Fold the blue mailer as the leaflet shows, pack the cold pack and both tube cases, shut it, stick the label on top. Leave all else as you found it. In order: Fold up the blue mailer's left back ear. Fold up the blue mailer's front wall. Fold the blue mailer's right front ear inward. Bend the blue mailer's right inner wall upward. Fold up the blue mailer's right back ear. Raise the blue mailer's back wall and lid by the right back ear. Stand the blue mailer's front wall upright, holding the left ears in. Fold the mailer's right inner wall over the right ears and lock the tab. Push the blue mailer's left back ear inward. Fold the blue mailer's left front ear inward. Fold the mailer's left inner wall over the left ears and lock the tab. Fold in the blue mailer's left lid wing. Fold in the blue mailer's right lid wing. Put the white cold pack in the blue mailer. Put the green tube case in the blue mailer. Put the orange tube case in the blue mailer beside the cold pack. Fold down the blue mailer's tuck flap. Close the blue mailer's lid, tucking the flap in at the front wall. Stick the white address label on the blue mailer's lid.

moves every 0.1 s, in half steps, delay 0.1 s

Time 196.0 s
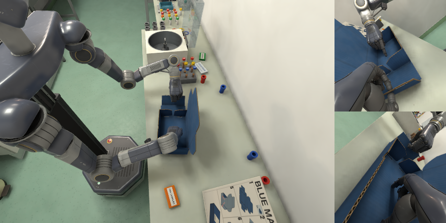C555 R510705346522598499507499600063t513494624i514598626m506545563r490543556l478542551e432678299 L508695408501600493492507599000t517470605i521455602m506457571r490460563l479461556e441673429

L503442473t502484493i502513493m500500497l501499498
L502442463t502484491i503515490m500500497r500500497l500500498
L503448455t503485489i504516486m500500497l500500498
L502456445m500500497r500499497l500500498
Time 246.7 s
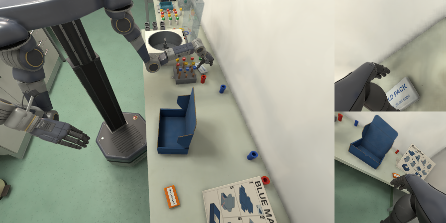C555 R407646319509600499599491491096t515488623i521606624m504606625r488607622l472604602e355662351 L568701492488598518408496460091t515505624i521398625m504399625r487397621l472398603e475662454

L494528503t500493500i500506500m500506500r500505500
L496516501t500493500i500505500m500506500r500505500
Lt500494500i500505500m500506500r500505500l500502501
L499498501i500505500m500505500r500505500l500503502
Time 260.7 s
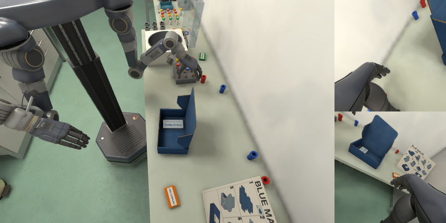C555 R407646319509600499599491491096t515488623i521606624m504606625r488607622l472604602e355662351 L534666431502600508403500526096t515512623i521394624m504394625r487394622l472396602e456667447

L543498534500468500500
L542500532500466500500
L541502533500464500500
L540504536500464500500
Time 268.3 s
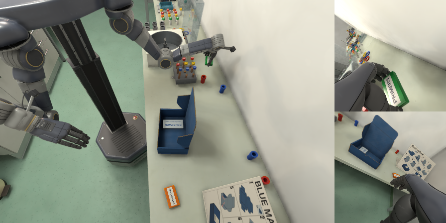C555 R407646319509600499599491491096t515488623i521606624m504606625r488607622l472604602e355662351 L571678481488599503480501402080t515498624i521404626m504404625r488404621l472407608e496650448

L496490477500516500500
L494480457500532500500
L492478449500536500500
L490478450500536500500e477516499
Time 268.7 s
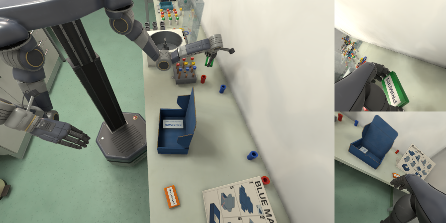C555 R407646319509600499599491491096t515488623i521606624m504606625r488607622l472604602e355662351 L571675473489599505462501407080t515498624i521404626m504404625r488404621l472407608e493653446

L491478451500536500500
L491480454499536501500
L490482456499536501500
L488482457500534500500
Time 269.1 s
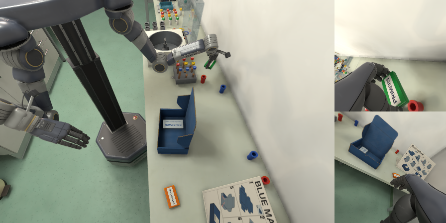C555 R407646319509600499599491491096t515488623i521606624m504606625r488607622l472604602e355662351 L569671464490599508441500419080t515498624i521404626m504404625r488404621l472407608e489655446

L487482458500534500500
L482484459499536501500
L477486462499536501500
L474490465499536499500
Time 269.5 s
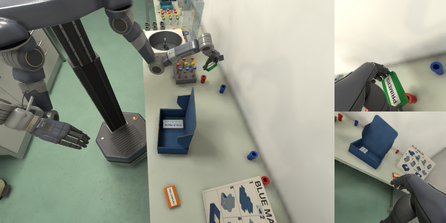C555 R407646319509600499599491491096t515488623i521606624m504606625r488607622l472604602e355662351 L566667454492599510419500441080t515498624i521404626m504404625r488404621l472407608e483659446

L472492466499538499500
L468492467500538500500
L466492468500536500500
L465494470499536501500
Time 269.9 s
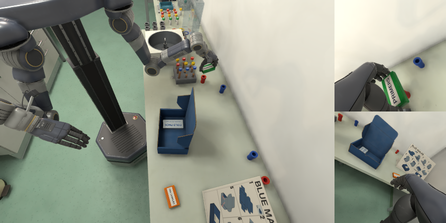C555 R407646319509600499599491491096t515488623i521606624m504606625r488607622l472604602e355662351 L560666447496599512407501464080t515498624i521404626m504404625r488404621l472407608e478661446

L463496471499536501500
L463496471500536500500
L465496472500536500500
L465496472500536500500
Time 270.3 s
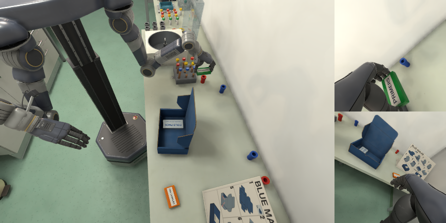C555 R407646319509600499599491491096t515488623i521606624m504606625r488607622l472604602e355662351 L552665439500599512400500494080t515498624i521404626m504404625r488404621l472407608e470665447

L463496471500536500500
L463496471499536501500i499513501m501506500r500505501
L465496472497536500500
L465496472499536499500
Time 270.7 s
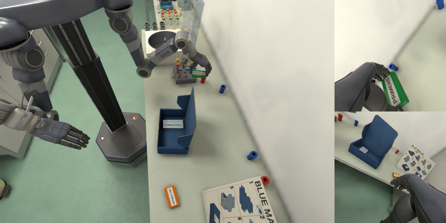C555 R407646319509600499599491491096t515488623i521606624m504606625r488607622l472604602e355662351 L544664432503599511403501522080t515498624i521404625m504404625r487404622l472407608e464666447

L465496472500536500500
L465496472500536500500m500507500r501504500
L465496472500536500500
L465496472499536501500
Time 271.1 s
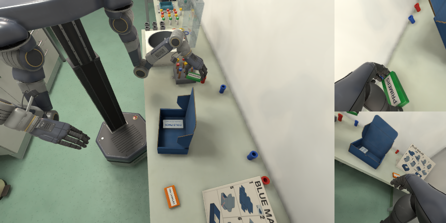C555 R407646319509600499599491491096t515488623i521606624m504606625r488607622l472604602e355662351 L537664426507599511413501549080t515498624i521404625m504404625r488404622l472407608e460667447

L466496474499536501500
L466496474500536500500
L465496472500536500500
L468496473499534501500
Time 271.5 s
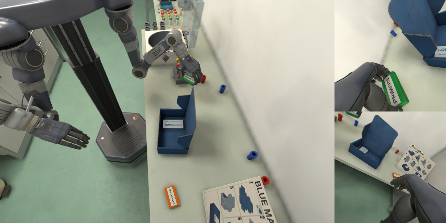C555 R407646319509600499599491491096t515488623i521606624m504606625r488607622l472604602e355662351 L530663419509599508429501571080t515498624i521404625m504404625r488404621l472407608e458667447

L480498483499520501500
L493498495500506500500
hold
hold
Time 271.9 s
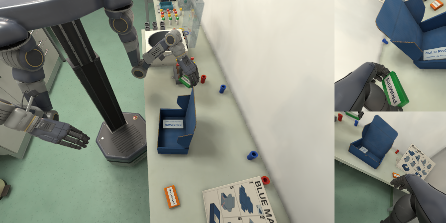C555 R407646319509600499599491491096t515488623i521606624m504606625r488607622l472604602e355662351 L527663417510599507436501577080t515498624i521404625m504404625r488404621l472407608e458667447

hold
L500500503
L498500504
L498500504
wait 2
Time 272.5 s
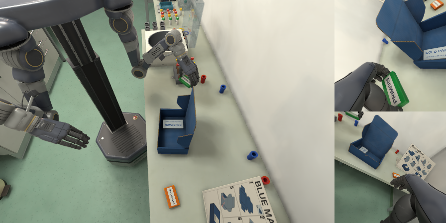C555 R407646319509600499599491491096t515488623i521606624m504606625r488607622l472604602e355662351 L527663417510599507436501577080t515498624i521404625m504404625r488404621l472407608e457667447

hold
B501496506
B504489516
B507482527
B509475536
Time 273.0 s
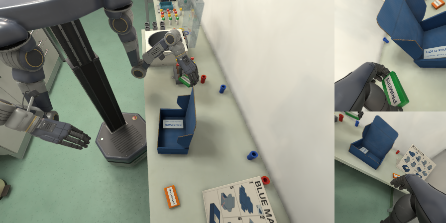C555 R409645318509600499599491494096t515488623i521606624m504606625r488607622l472604602e357662346 L526663420509599507434501575080t515498624i521404625m504404625r488404621l472407608e454667446

B511468546
B514462555
B516458562
B518455568
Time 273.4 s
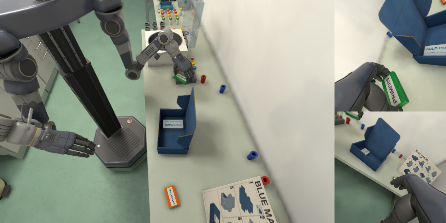C555 R416646308509600501599491506096t515488623i521606624m504606625r488607622l472604602e360662332 L519663424508599508425501566080t515498624i521404625m504404625r488404621l472407608e446667442

B520452573
B521449576
B521448577
B520449577
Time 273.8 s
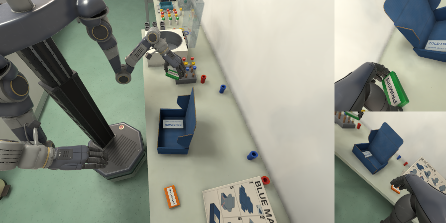C555 R434646294508600503595491531096t515488623i521606624m504606625r488607622l472604602e376662300 L505663432506599510411501545080t515498624i521404625m504404625r488404621l472407608e428667430

B520450576
B519452573
B518455567
B516459561
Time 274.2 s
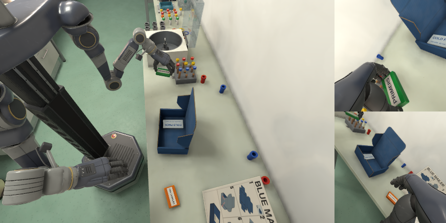C555 R453646285507600505585491552096t515488623i521606624m504606625r488607622l472604602e395662278 L491663436504599512403501523080t515498624i521404625m504404625r488404621l472407608e416667417

B514464554
B511470545
B509476535
B506483525
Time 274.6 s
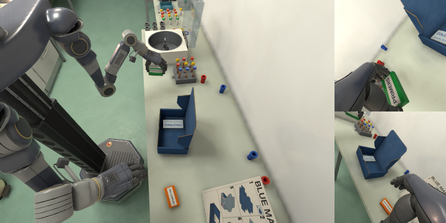C555 R467646282506600506576491564096t515488623i521606624m504606625r488607622l472604602e409662267 L481663437502599512400501508080t515498624i521404625m504404625r488404621l472407608e410667407

B503491514
hold
hold
hold
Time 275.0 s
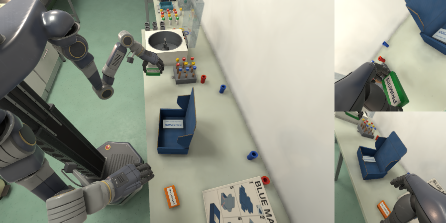C555 R470646282506600506574491567096t515488623i521606624m504606625r488607622l472604602e412662265 L478663437501599512400501504080t515498624i521404625m504404625r488404621l472407608e410667405

hold
hold
hold
hold
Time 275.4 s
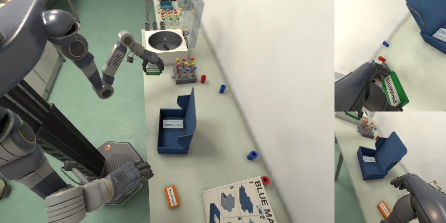C555 R470646282506600506574491567096t515488623i521606624m504606625r488607622l472604602e412662266 L478663437501599512400501504080t515498624i521404625m504404625r488404621l472407608e410667405

hold
hold
hold
R514514498500484500500e497494484 L504504456500502500500
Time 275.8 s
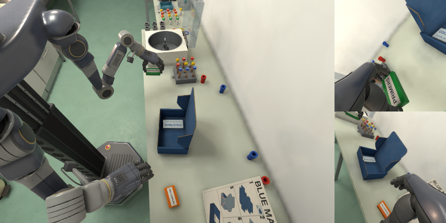C555 R470646282506600506574491567096t515488623i521606624m504606625r488607622l472604602e412662265 L478663437501599512400501504080t515498624i521404625m504404625r488404621l472407608e410667405

R532530493497468500500e496486466 L511510413500506500500
R538538488497464500500e500480455 L513510395500508500500
R539536489497464500500e504474451 L513510395500508500500
R537534494497464500500e510468448 L514510399500508500500
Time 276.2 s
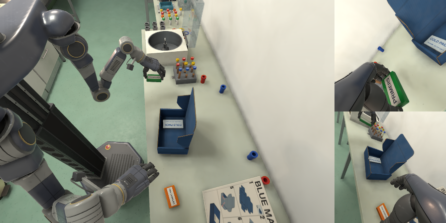C555 R476651281505600505560493580096t515488623i521606624m504606625r488607622l472604602e412659259 L481665422501599512400500508080t515498624i521404625m504404625r488404621l472407608e405668400

R536534495497462500500e514464447 L513512400499506499500
R537536494497464500500e521462452 L513512400499506499500
R537534494497464500500e532466466 L514510399500508500500
R537534494497464500500 L513512400500506500500
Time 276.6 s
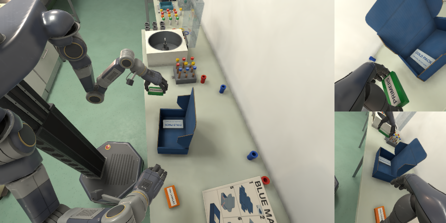C555 R485659279502600504535495594096t515488623i521606624m504606625r488607622l472604602e415652248 L484667399502599512401501513080t515498624i521404625m504404625r488404621l472407608e401668398

R537534494497464500500 L513512400499504499500
R536534495497464500500 L511514401
R536534495497462500500 L508516401500498500500
R536536495497464500500 L507516400
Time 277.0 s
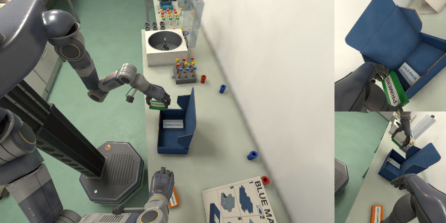C555 R493667277501600503507497600096t515488623i521606624m504606625r488607622l472604602e425645245 L487670377503599512401501516080t515498624i521404625m504404625r488404621l472407608e406668400

R536538495497466500500 L508516401497498500500
R530542495497470500500 L515518409497496500500
R523544496497476500500 L524520419499494499500
R516548499499482499500 L541524434499492499500
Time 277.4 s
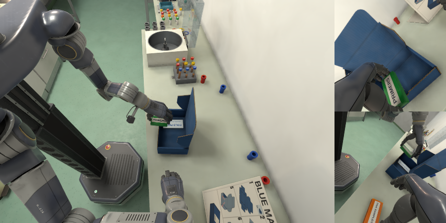C555 R502678276499600501479499598096t515488623i521606624m504606625r488607622l472604602e438638247 L491675353502599512401501513080t515498624i521404625m504404625r488404621l472407608e423665400

R510550499499488499500 L555528448499490499500
R504554502499494499500 L557536462499488501500t501474499i501513501m499507500r500505501
R500558503 L551542473499490501500
R499560501e504506510 L536554484499494499500
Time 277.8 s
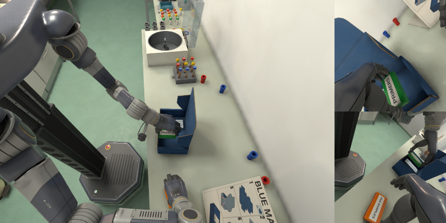C555 R505690275500600500471500596096t515488623i521606624m504606625r488607622l472604602e441639250 L503682342501599513400500505080t515498624i521404625m504404625r488404622l472407608e435661396

R497554503 L520568490
R497532503 L509576495499498499500r500504500e491504505
L501576499
R499498501 L499558501
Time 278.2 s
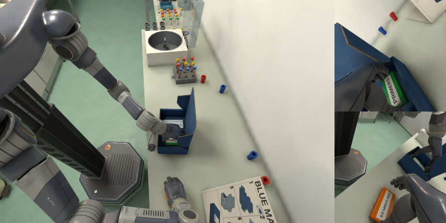C555 R505700275500600500471500596096t515488623i521606624m504606625r488607622l472604602e441640251 L508698339501599513400501503080t515498624i522404625m504404625r487404622l472407608e434662396

L497538500
L499518501
hold
hold
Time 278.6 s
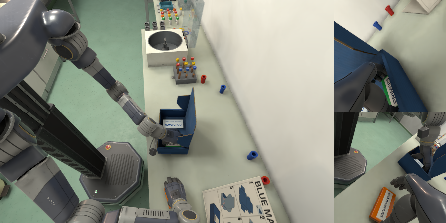C555 R505699275500600500471500596096t515488623i521606624m504606625r488607622l472604602e441640251 L508705339501599512400501503080t515498624i522404625m503404625r487404622l472407608e432662396

hold
hold
hold
R498496504
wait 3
R496516501t500504501i500492501m500495500r500495500l500497502 Lt500487500i500507501m500503500r500502500
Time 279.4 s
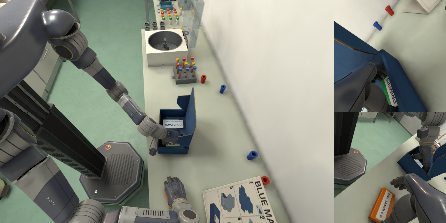C555 R505699276500600500471500596096t515488623i521606624m504606625r488607622l472604602e441640251 L508705339501599512400501503080t515498624i522404625m503404625r487404622l472407608e432662396

R496532501500498500500 Lt500501500i500501500m500501500r500501500
R496530501t500506501i500493501m500495500 Lt500502500i500498500m500498500r500498500l500499499
R499518501t500507500i500495500m500495500r500496500l500497502 L499494501t500502500i500497500m500497500r500497500l500497499
R499508501i500495500m500495500l500496502 L497470503t500502500i500496500m500496500r500495500l500496498
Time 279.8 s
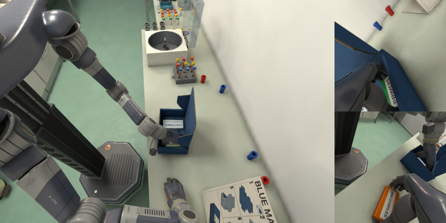C555 R504705276500600500471500596091t515494624i521597625m504601625r488602622l472601604e442641253 L508705339501599512400501503084t515501624i522402625m504403625r487403622l472407608e432662396

Rt500505500i500496500m500495500r500496500 L497440503t500509500i500493499m500492500r500493500l500492497
Rt500500501i500501500m500495500r499496500 L497424505i500495500m500494500l500493497
Rm500495500l501498501 L495422510i500498500m500498500
Rm500495500r500496500 L486426515500504500500
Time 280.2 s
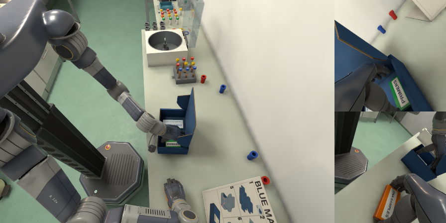C555 R504706276500600500471500596084t515496624i521596625m504596625r488596622l472598606e442641253 L507692340502599512400501503096t515509624i522394624m503395625r487396622l472400604e435661396

Rt500503500i500498500m500499500r500494500l500495502 L475432523500508500500
Rt500513501i500493501m500498500l500495502 L454446536500514500500
R497496503t501523501i500488501m500496500r500498500 L438462545501522501500
R497482503t500525501i500488501m500494500r500498500 L439474549501526501500
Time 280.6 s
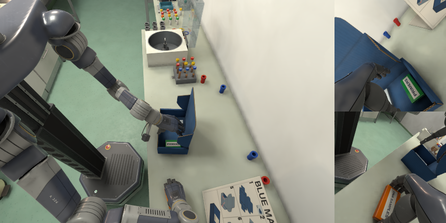C555 R504706276500600500471499596082t515497625i521594625m504594625r487593622l472593608e442641253 L502680344503599512400502509096t515510624i522396625m503396625r487396622l472397603e432662398

R497462503i500487501m500493500r501497500 L450482550500526500500
R499442501m500492500l500499500 L464488553500528500500
R497430503500502500500 L474492558500532500500
R492436509500508500500r500496500e487494482 L484494560500534500500
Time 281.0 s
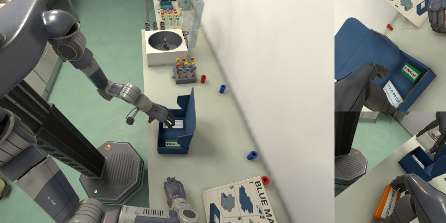C555 R504698276500600500470500596080t515499625i521594626m504594625r488594622l472591608e441640251 L491675355505599511404501529096t515510624i522396625m503396625r487396622l472397603e415667402

R486448520500516500500 L492496560500536500500
R477460534500526500500 L494498559501536501500
R471468542500534500500 L494498559501534501500
R468476545500536500500 L495498558500532500500
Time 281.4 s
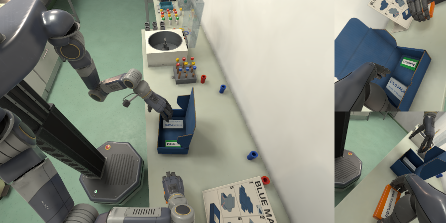C555 R501686280500600500482500598080t515499625i521594626m504594625r487594622l472591608e435642248 L489674368507599509416501554096t515510624i522396625m503396625r487396622l472397603e405668401

R468480545500536500500 L494498556500532500500
R468482545500536500500 L498500555500532500500
R469482544500534500500 L503502554497532500500
R469482544501534501500e459528520 L504502553494532500500
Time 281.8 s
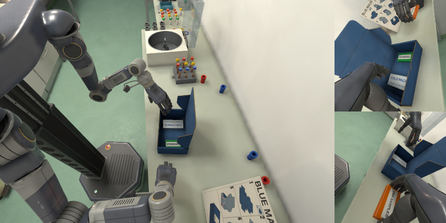C555 R494681291500600500513500599080t516499625i521594626m504594625r487594622l472591608e421653253 L488674381509599506433502575096t515510624i522396625m503396625r487396622l472397603e407668402

R468482545501536501500t498523500m500493500 L508504551493532501500
R471482545500536500500 L511504552491532502500e537492542
R475484547500534500500 L513506550489532502500
R480486547500534500500 L514508549487530501500
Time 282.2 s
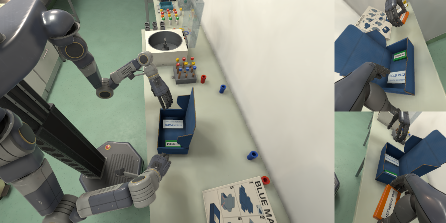C555 R488678300500600500539500592080t514499625i521593626m504594625r487594621l472591608e412659260 L491675393509600498454506589096t515510624i522396625m503396625r487396622l472397603e415666410

R484490549500534500500 L517506546487530501500
R490492552500536500500 L517506546489530502500
R494494553500536500500 L516506545489530502500
R497496554500534500500 L516508545489530502500
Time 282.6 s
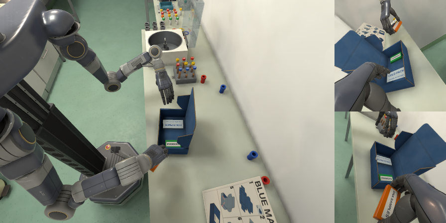C555 R485676310500600500560500580080t514499625i521593626m504594625r487594621l472591608e409663267 L494677401507599487473514595096t515510624i522396625m503396625r487396622l472397603e422663416

R498498552500534500500t501523501r501495501 L517508546489530502500
R501498552500536500500 L517506543489530502500e545462551
R501498552500536500500 L515506540490528501500e539458553
R500498554500534500500r500497500 L508504527494516500500
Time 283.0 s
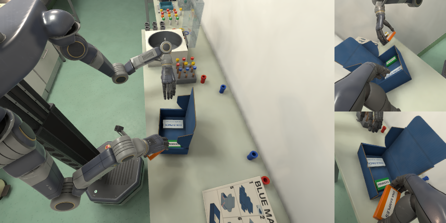C555 R485675323500600500581501558080t515499625i521593626m504594625r488594622l472591608e410665273 L498679412500597476498524597096t515510624i522396625m503396625r487396622l472397603e433654429

R500498554500534500500
R504500553501538499500
R508500554501538499500 L497498497500500500500
R518502553500534500500
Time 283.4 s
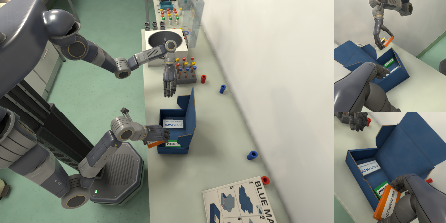C555 R486675336500600500594500534080t515499625i521593626m504594625r487594622l472591608e420663276 L499679414499597474503526597096t515510624i522396625m503396625r487396622l472397603e434652431

R530504551500530500500
R541506549501526499500e576470526
R550508550501524499500 L497498497
R557514546501522499500
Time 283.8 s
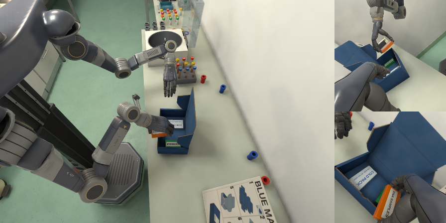C555 R494677347500600499599500512080t515499625i521593626m504594625r487594622l472591608e436657282 L499679415499597474503526596096t515510624i522396625m503396625r487396622l472397603e434652430

R557524540501520499500
R550536525501516499500
R538542512501510499500
R520528501501506499500
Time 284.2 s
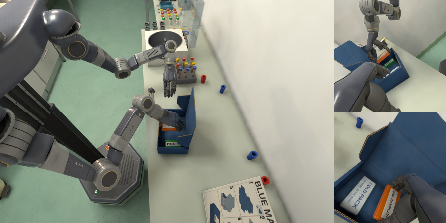C555 R506683356500600500600500498080t515499625i521593626m504594625r487594622l472591608e443653289 L499679415499597474503526596096t515510624i522396625m503396625r487396622l472397603e434652430

R506508497
hold
hold
hold
hold
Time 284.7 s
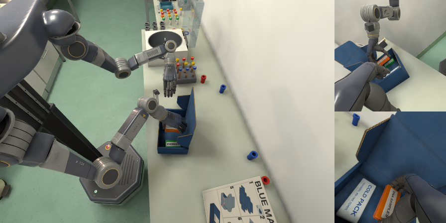C555 R508686356500600500600500497080t515499625i521593626m504594625r487594622l472591608e443653289 L499679414499596474503526596096t515510624i522396625m503396625r487396622l472397603e434652430

R496500496
hold
hold
hold
R497528497
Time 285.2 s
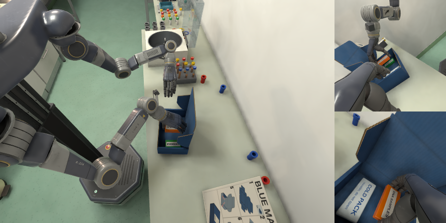C555 R508686356500600500600500497080t515499625i521593626m504594625r487594622l472591608e443653289 L499679414499597474503526596096t515510624i522396625m503396625r487396622l472397603e434652430

R499560496
R499570496e486510496
R497564497500500500500
R497546497
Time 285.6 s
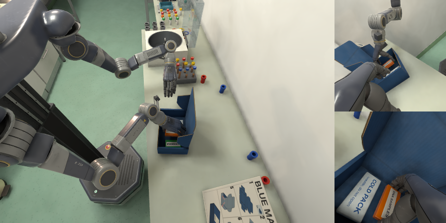C555 R508700355500600500600500497080t515499625i521593626m504594625r487594622l472591608e440656288 L499679414499597474503526596096t515510624i522396625m503396625r487396622l472397603e434653430

R497524497
R499514499
R499514499
Ri499488500r500496500
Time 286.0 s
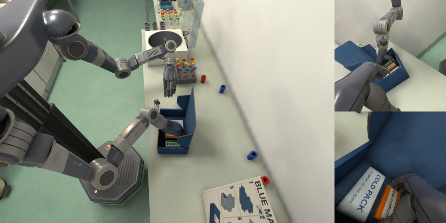C555 R508705355500600500600500497080t515499625i521593626m504594625r487594622l472591608e439656289 L499679414499597474503526596096t515510624i522396625m503396625r487396622l472397603e434652430

hold
R496500498
hold
Rt500518501i499491501m501495500l500499501 Lt500502499i499498499m501497500r500497500l500498499
